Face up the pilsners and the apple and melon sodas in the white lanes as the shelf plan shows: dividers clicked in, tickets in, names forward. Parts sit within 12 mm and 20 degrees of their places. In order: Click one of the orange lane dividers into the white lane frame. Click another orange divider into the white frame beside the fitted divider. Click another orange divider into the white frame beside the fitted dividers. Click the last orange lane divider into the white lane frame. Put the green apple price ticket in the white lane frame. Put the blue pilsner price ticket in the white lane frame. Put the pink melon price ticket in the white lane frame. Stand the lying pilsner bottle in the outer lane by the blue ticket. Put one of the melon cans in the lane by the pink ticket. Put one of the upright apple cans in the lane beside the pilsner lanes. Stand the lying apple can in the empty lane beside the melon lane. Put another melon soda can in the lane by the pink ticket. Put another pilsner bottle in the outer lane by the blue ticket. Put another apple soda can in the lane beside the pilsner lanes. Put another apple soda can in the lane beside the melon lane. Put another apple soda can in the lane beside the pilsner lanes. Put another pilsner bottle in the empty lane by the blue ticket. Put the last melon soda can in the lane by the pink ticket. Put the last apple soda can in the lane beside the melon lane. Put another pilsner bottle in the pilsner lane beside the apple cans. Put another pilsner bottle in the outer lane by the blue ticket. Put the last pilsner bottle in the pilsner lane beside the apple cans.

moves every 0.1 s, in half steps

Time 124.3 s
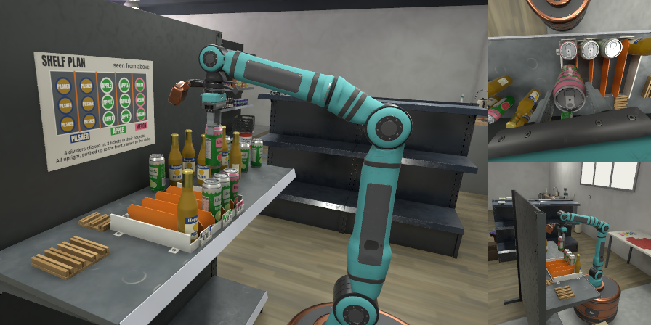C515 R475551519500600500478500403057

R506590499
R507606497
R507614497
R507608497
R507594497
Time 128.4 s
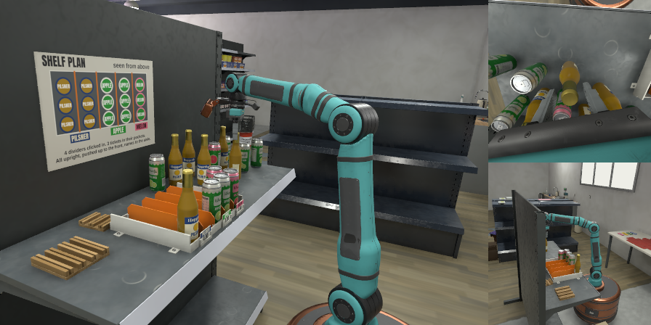C515 R492570601500600500486500401051

R500532498
R500512498
hold
R503498496502498502478
hold
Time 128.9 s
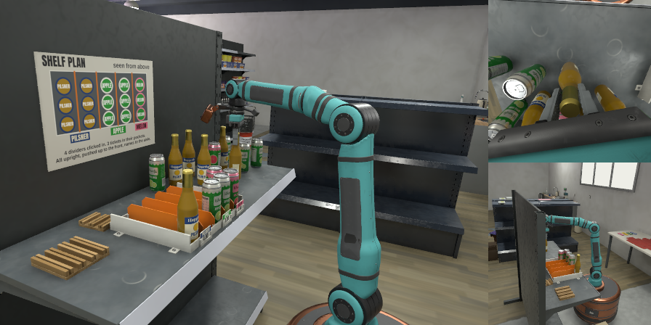C515 R492575601500600500486500401029

R501498496
hold
R500498498500500500490
hold
R501494496
R499474494500502500500
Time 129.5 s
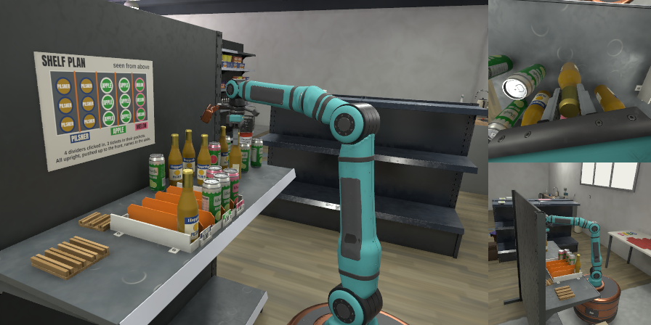C515 R492575601500600500486500401028

R493452484500508500500
R479434455500520500500
R461430421500534500500
R445440391502548500500
R439450379502554500500
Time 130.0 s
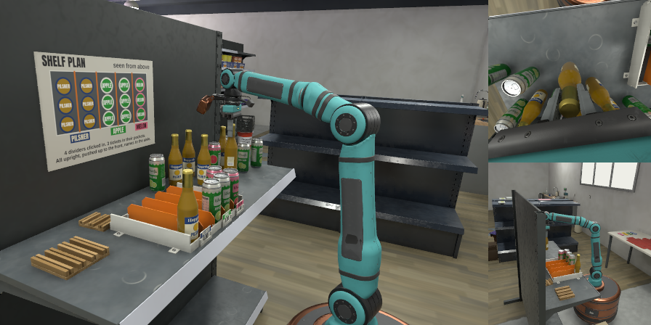C515 R486563589500600500468500405028

R436462373502558500500
R436468373500558502500
R437470369500558502500
R439470367500558500500
R442472366500558500500
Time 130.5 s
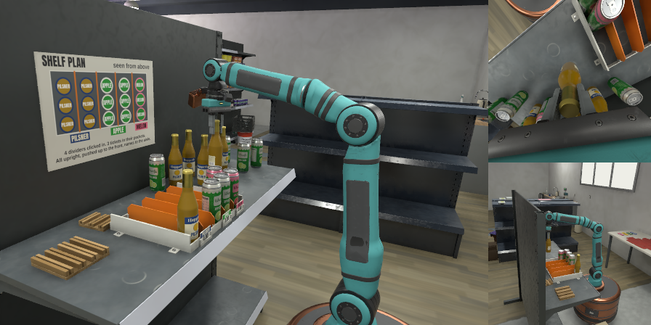C515 R472556560500600500429500430028

R441474368500560500500
R446472366500560500500
R448472365500560500500
R453474362500558500500
R455474362500558500500
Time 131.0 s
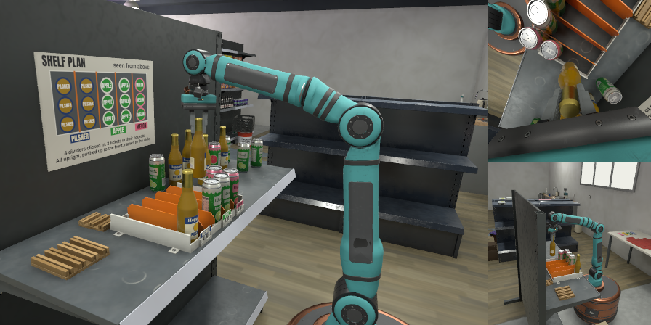C515 R459551530500600501404500471028

R459474361500560500500
R463474360498560500500
R470472359498560500500
R476470358498558500500
R480472357500558500500
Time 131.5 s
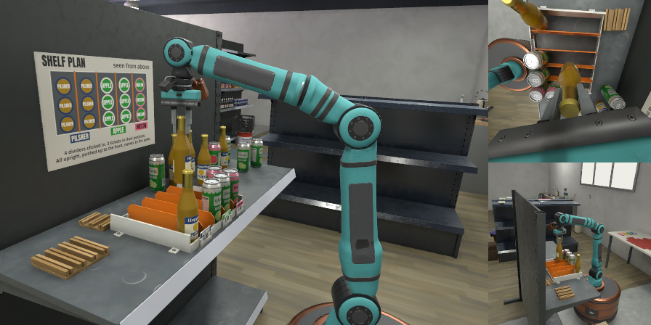C515 R451546498500600500402500518028

R484472358500558500500
R490470359500556500500
R497470365498554500500
R502472380498548500500
R505476403498538502500
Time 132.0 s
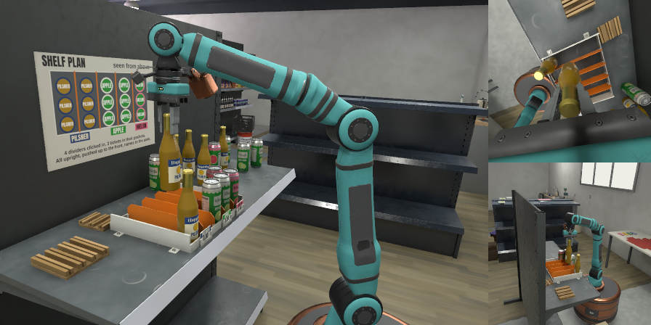C515 R449540466500600501419500558028

R504484442500522500500
hold
hold
hold
hold
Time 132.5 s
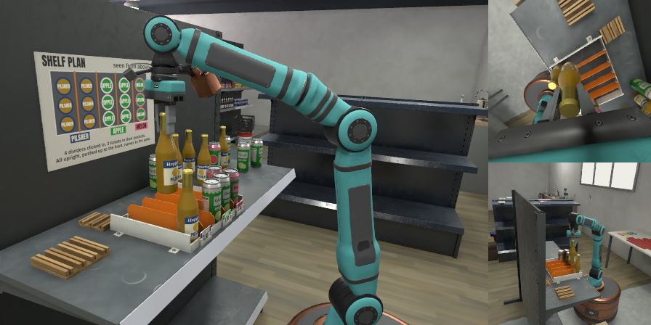C515 R449539459501600500425500566028

R504494501
hold
R504494503
R505492503
hold
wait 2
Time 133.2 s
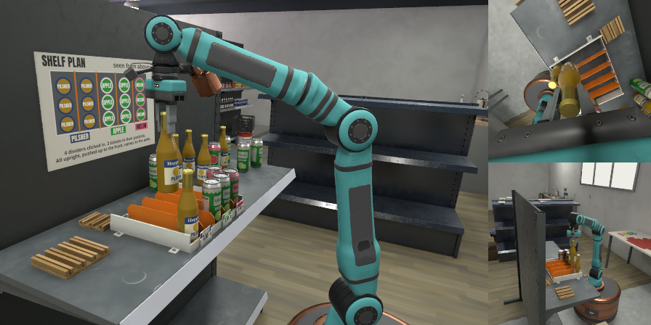C515 R449539459500600501425500566028

R502514500
R502536500
R504564501
R508580502
R510594500
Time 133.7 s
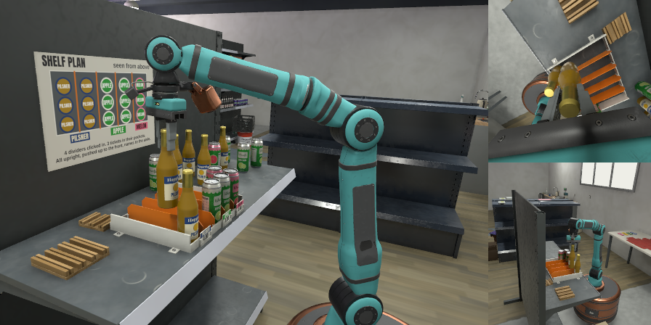C515 R449552459500600500425500566028

R511598498
R509594498
R506582499
R506560501
R504544503
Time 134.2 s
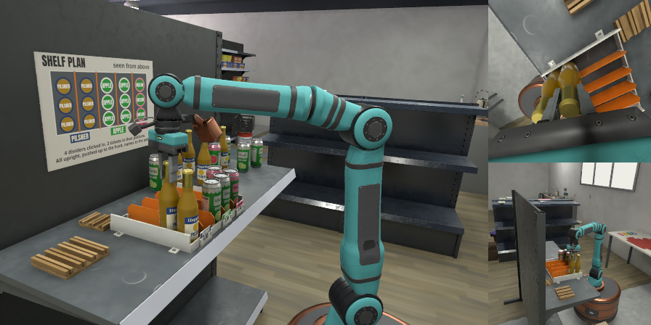C515 R450572459500600500425500566028

R504526503
R502514502
R502502500
hold
hold
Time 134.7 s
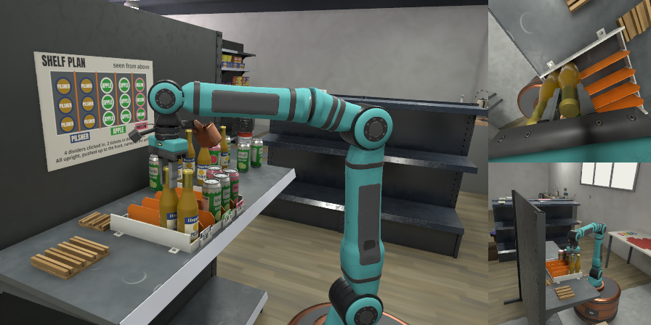C515 R450575459501600501425500566028

R502500500498500502510
R504494501498500502507
R504464503
R503428505500498500500
R497394516502496498500
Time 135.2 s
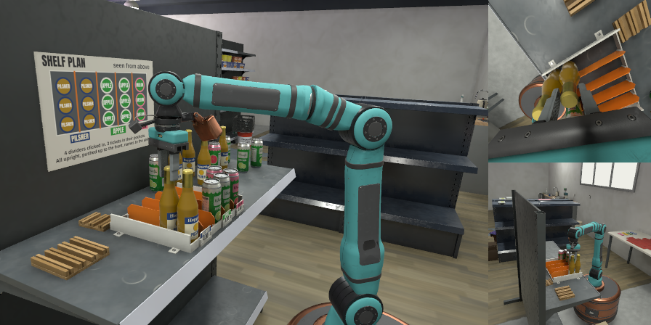C515 R450567459500600500424500565035

R491386535505494497500
R479410575510490492500
R466448616515484489509
R454492644519478486500
R453516652521478486510
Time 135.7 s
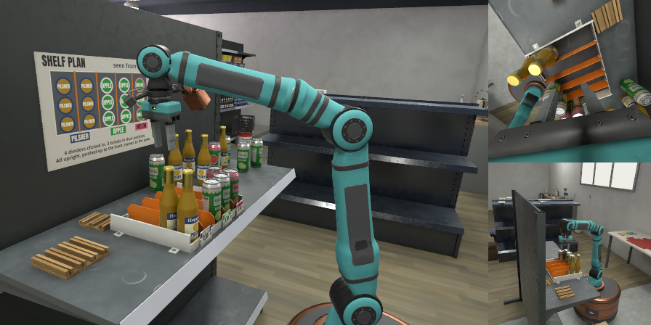C515 R443554480507599510417500556052

R455530650523478486500
R455536650525478487508
R455536650525478489500
R453536652525478489508
R453534652524478491500
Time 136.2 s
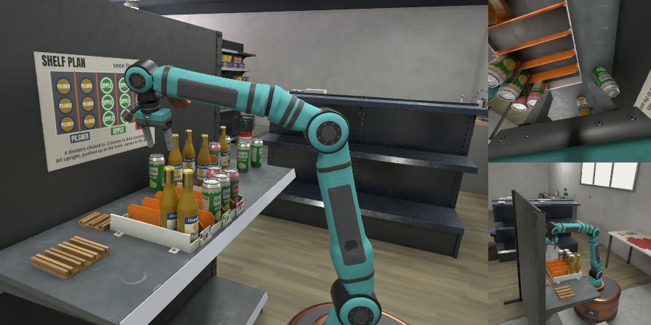C515 R432562514513595529409501541069

R453534652526476491508
R453532652526476493500
R453528650526478493500
R456524636524480495500
R463520613521484496500
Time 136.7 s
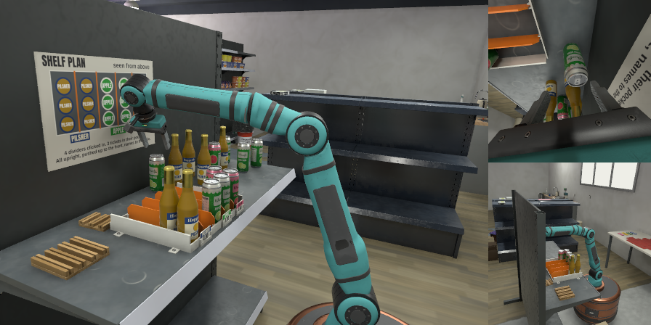C515 R420569546513587547403501525077

R477510571515488499500
R491502533508494500500
hold
hold
hold
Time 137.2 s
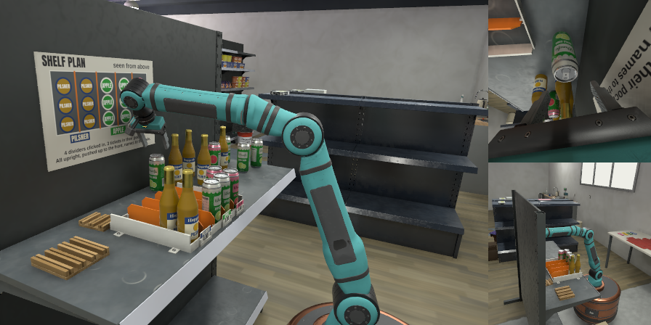C515 R418570552511585552402500521077

hold
hold
R502498500
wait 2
R504532499
R506562499500502500500
R506580499
R504570499500500500493
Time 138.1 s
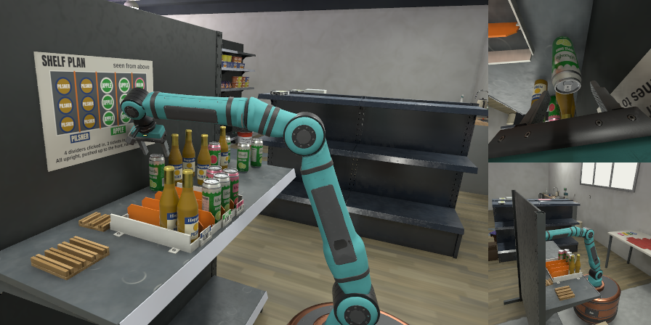C515 R418579552512585552402500522077

R502544498
R502518498
R502502500
R504498501500500502478
hold
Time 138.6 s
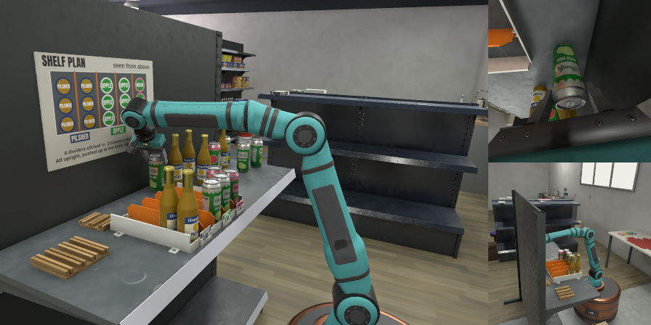C515 R418585552512585552402500521057

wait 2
R502496500500500500490
hold
R502492498
R505472497500498500500
R508444489500492500500
R522414470500476500500
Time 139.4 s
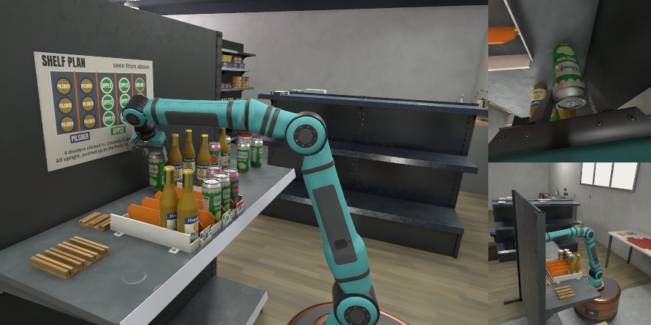C515 R419582552511585552402500520057

R537394446500458500500
R554392423502442502500
R561400410502432502500
R567424401500424502500
R570444396500420500500
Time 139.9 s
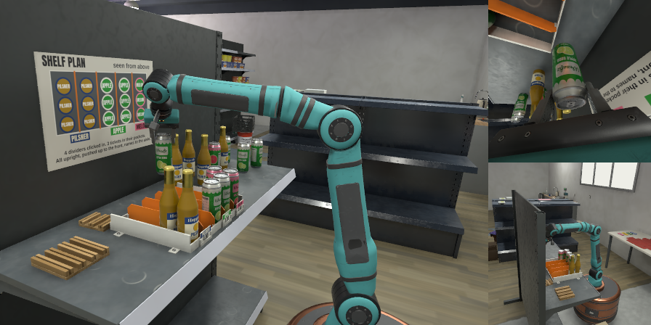C515 R430560535487585552403501475057

R573460392498418502500
R574464388498418502500
R574464388498418502500
R576464387500418500500
R576460387500418500500
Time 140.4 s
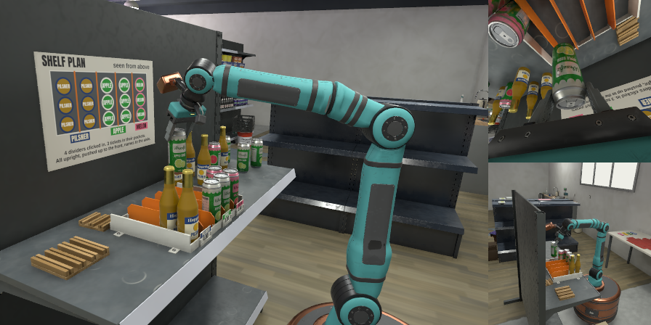C515 R446552510459585534438501422057

R576460389498420502500
R567462403498430502500
R555468421498442502500
R534478452498464500500
R515488477
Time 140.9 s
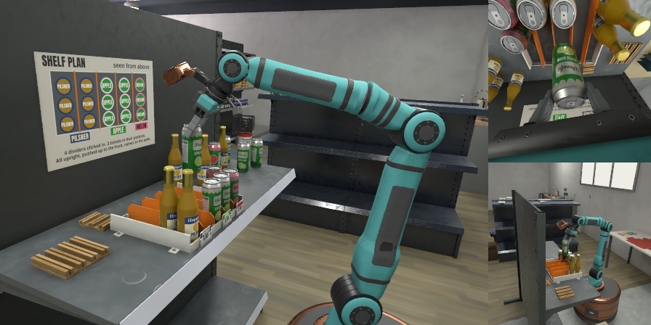C515 R460545490447585509484501401057

R503496495
hold
hold
R504518499
R504542499500498500500
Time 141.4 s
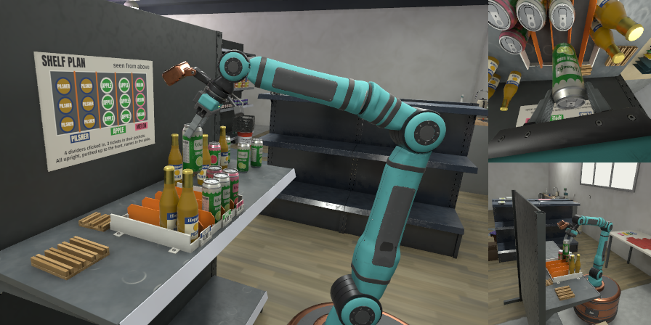C515 R460546489448585508485500401057

R506572499
R506590499
R509608498
R509616498
R509610498
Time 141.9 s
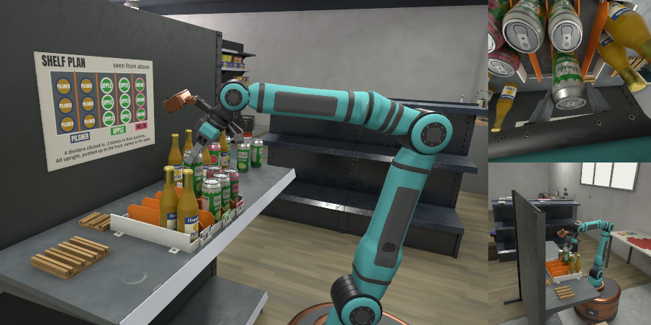C515 R461568489448585507486500401057

R508594500
R506572499
R504552499
R502532498
R502516500
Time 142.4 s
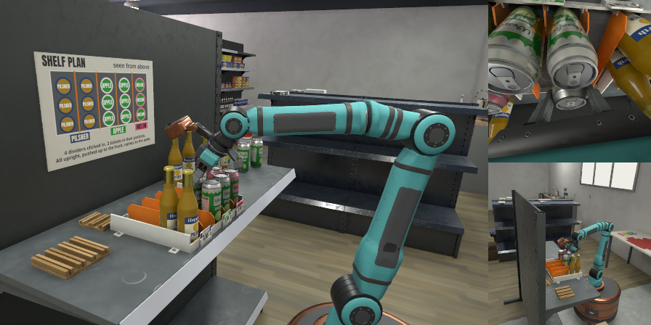C515 R462585489448585507486500401057

hold
hold
hold
R502500500502500500510
R502500500502500500506
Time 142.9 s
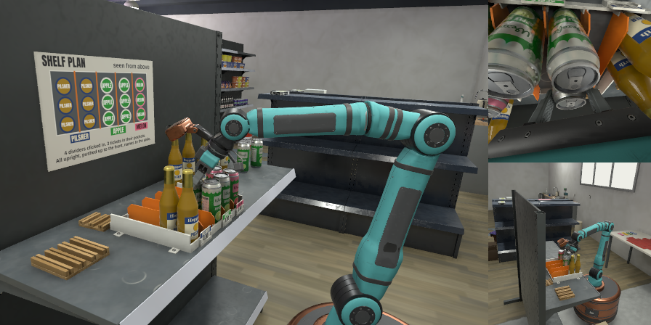C515 R462585489447585507486500401060

hold
hold
R502492498
R502464498
R503432505
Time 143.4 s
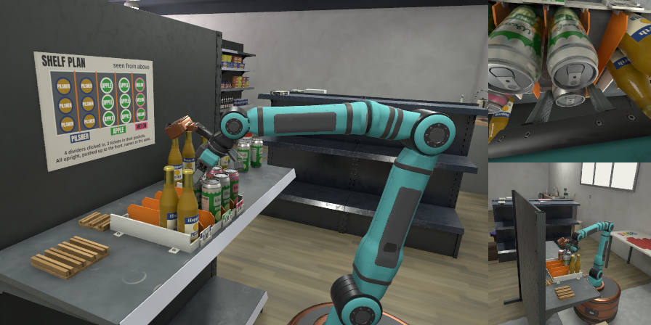C515 R462582489447585508486500401063

R512410529498504498500
R522408562497508493500
R537432599498514489500
R546460626498518487500
R551486641498520487503
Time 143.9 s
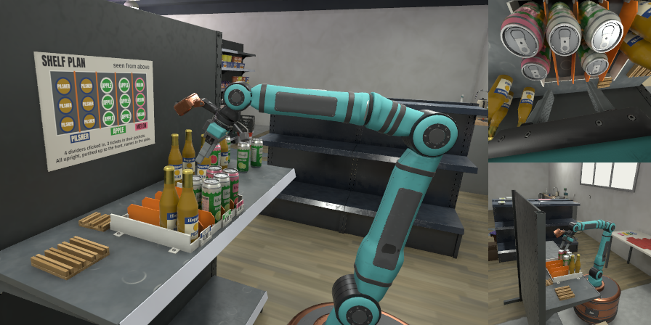C515 R468567508454588510478500403065

R552496647497520487500
R552502647497520485500
R554504648497522485500
R554504646497522485500
R554504648497522485503
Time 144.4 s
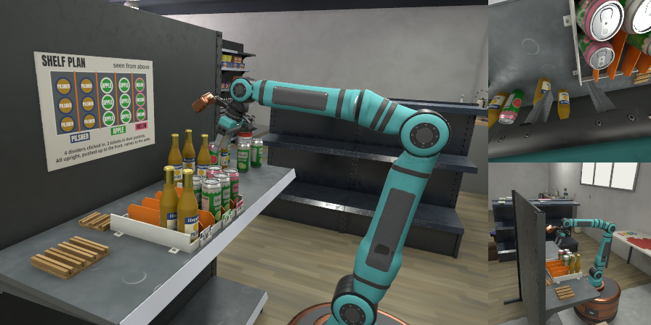C515 R479568541465593513462499407069

R552504647497520485500
R552504647497520487500
R554506646495520487500
R554506646495522487503
R552506645495520487500
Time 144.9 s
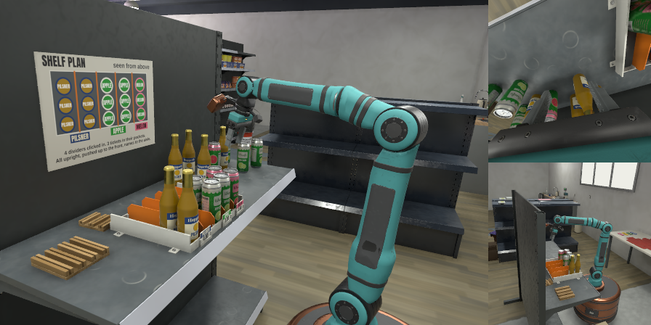C515 R490569574477596513448499415072

R552506645495520487500
R552506643495520487500
R552506643493522486503
R552504643493520486500
R552504643492520488500
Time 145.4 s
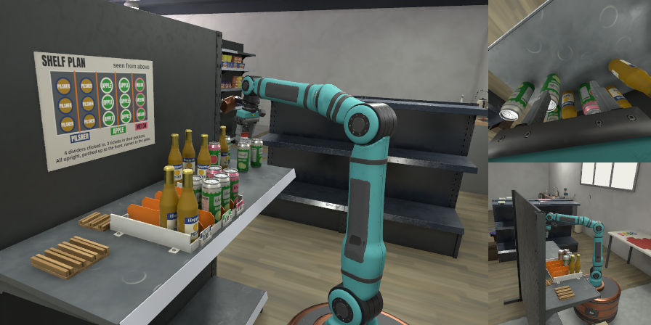C515 R502570607488599509435499424075

R552502643492520488500
R552502643492520488500
R550502643492520488500
R549502639492520490503
R544500625492518490500
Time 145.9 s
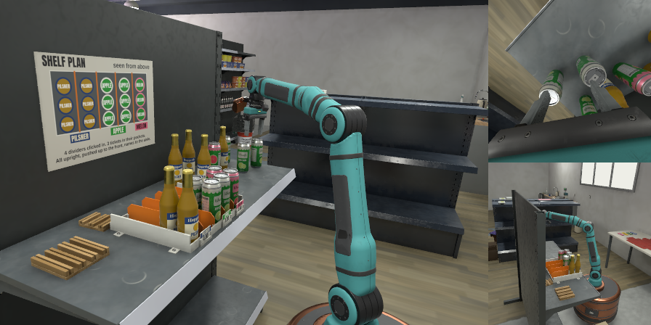C515 R513571640497600503424499435078

R538498604493516493500
R524498564495510493500
hold
R504496503500500498500
hold
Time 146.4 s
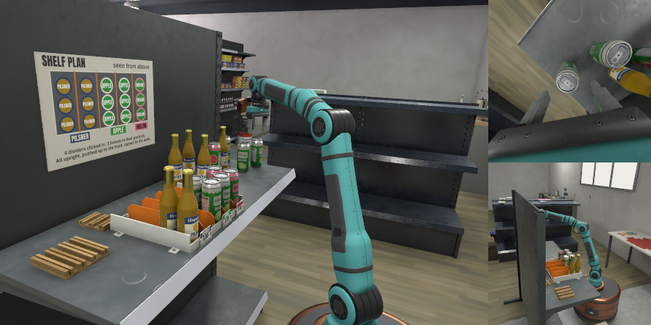C515 R517571651500600500420500439078

hold
hold
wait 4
R499496494
hold
hold
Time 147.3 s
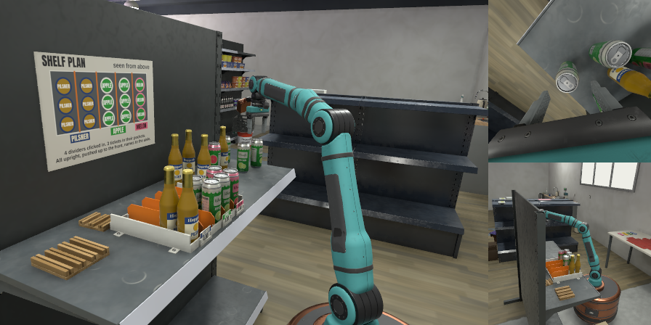C515 R516571651500600500421500439078

hold
hold
R507526497500518500500
R511554498500532500500
R510576500500530500500
R506572499500516500491
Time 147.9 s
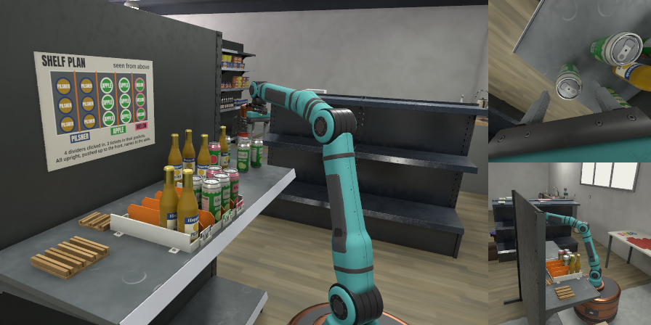C515 R518579651500600500413500451078

R502550498
hold
R501502496502500500500
R501496496502500500478
hold
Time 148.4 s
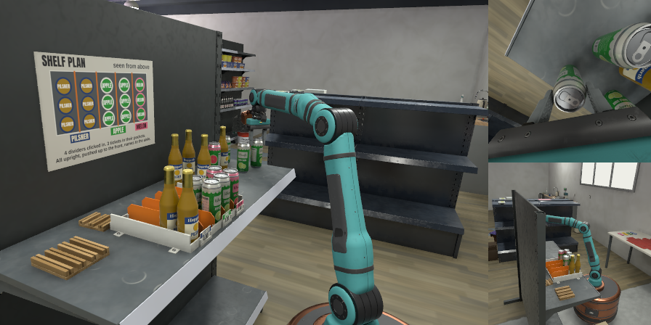C515 R518586651500600500412500453057

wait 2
R500496498500500500490
hold
R501492496
R504472493
R506446479
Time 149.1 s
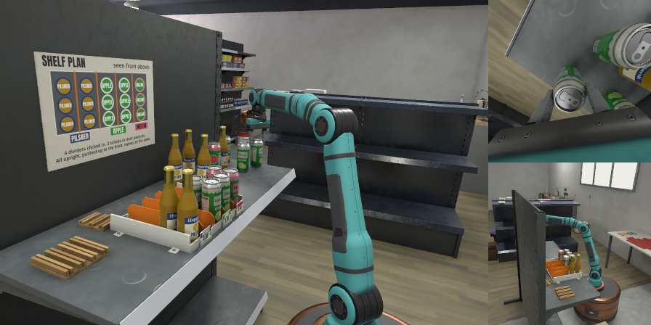C515 R518585651500600500412500453057

R512428443
R515422405
R516430373
R509440357500502500500
R495452352
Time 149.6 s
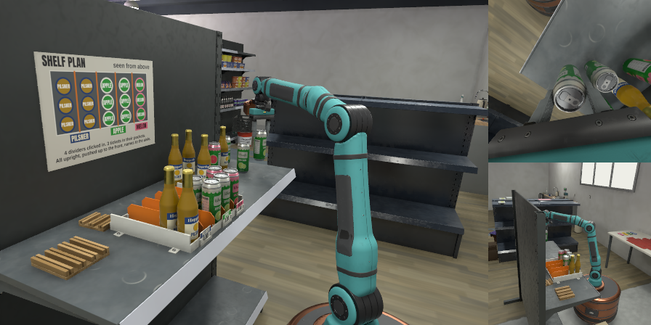C515 R520570630500600500411500453057

R485456352500502500500
R473458352
R465458352500502502500
R452460355
R445460358
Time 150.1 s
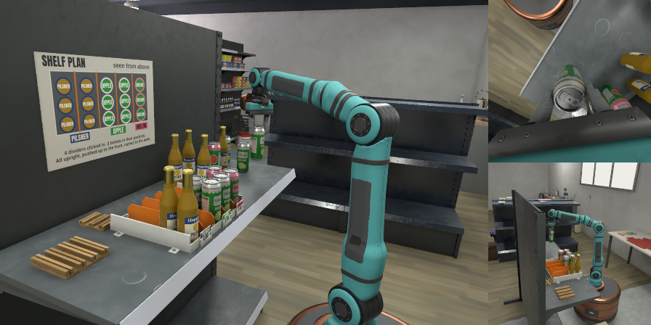C515 R514561597500600501411500455057

R437462361498502500500
R432460364
R427460367500502500500
R425458368
R423458368
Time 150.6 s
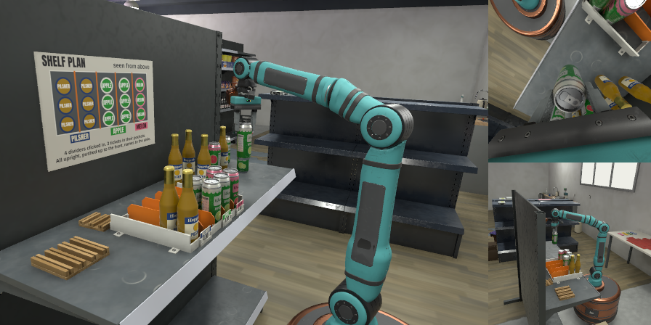C515 R499553566500600501410501456057

R423458368498502502500
R420460369
R423462368
R425470366500502500500
R428478363
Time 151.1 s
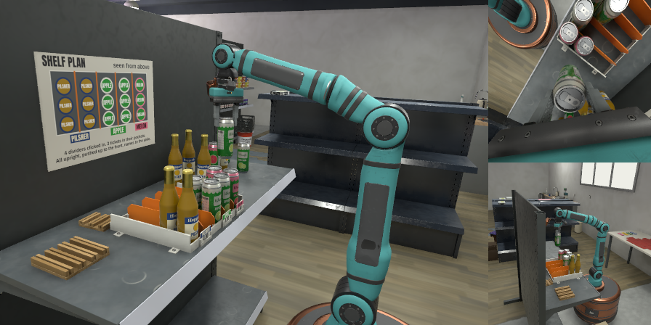C515 R482545536500600501410500457057

R433490360
R440498361498502502500
R454502374
R466502397
R480500437498500500500
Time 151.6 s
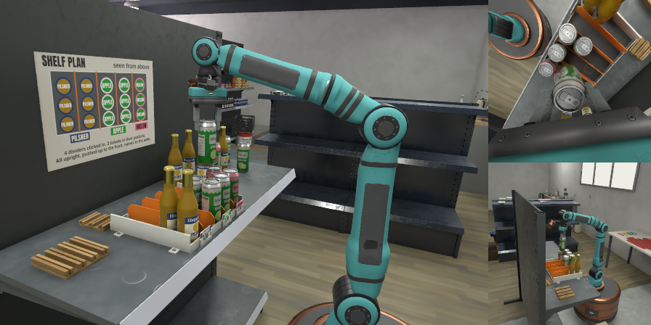C515 R470545507500600501409500458057

R491498472
hold
hold
hold
hold
R502498500
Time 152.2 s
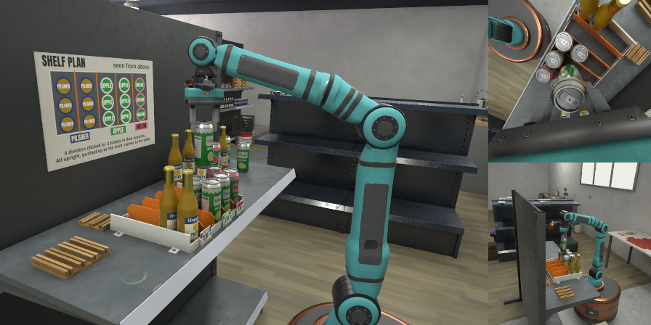C515 R468545504500600500409500458057

R502498502
hold
hold
hold
R504518499
R504542499
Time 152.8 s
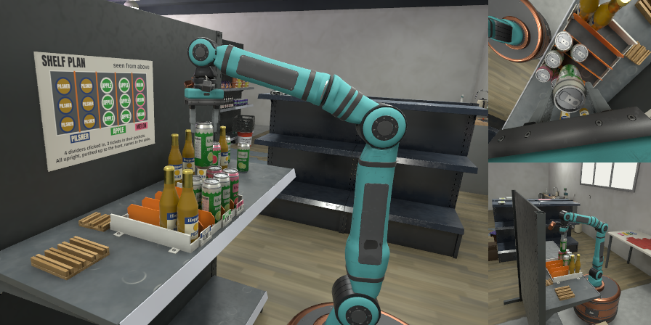C515 R468546504500600500409500458057

R506572499
R506590499
R507606497
R507612497
R507608497
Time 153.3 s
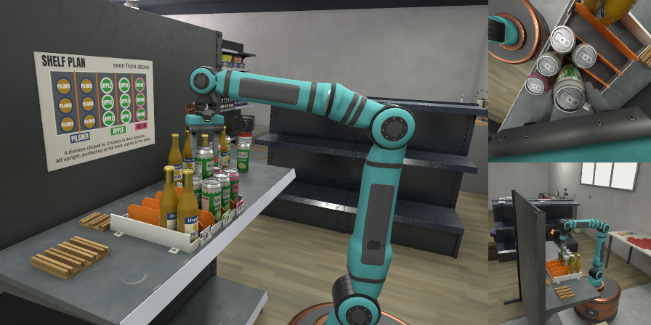C515 R469568504500600500409500458057

R506596499
R504572499
R504550499
R504530501
R504516501
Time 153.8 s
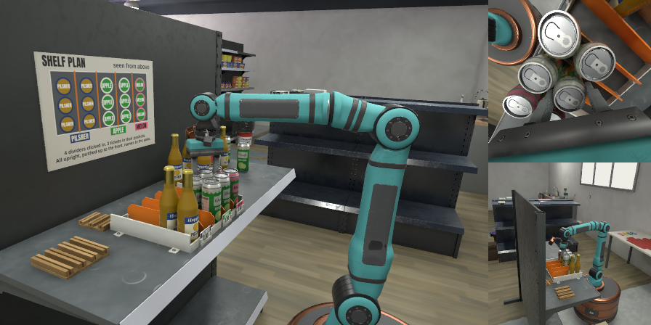C515 R470585503500600500409500458057

R502504500
hold
hold
R502496500
hold
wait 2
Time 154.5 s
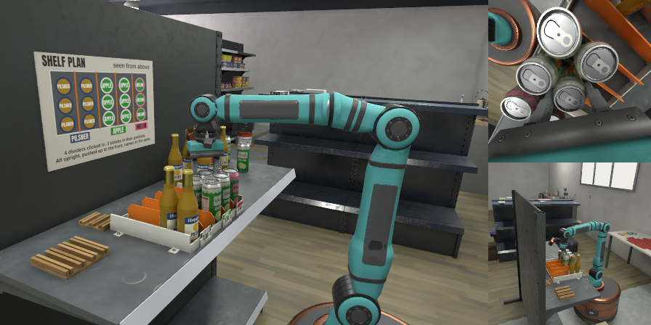C515 R470586504500600500409500458057

R502498498500500500510
R502500498500500500507
hold
hold
R502486500
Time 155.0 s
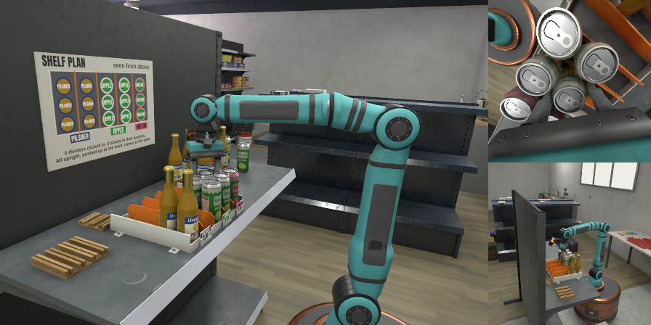C515 R470586503500600500409500458064

R502456500
R506426511
R512410541
R521418578
R530444612
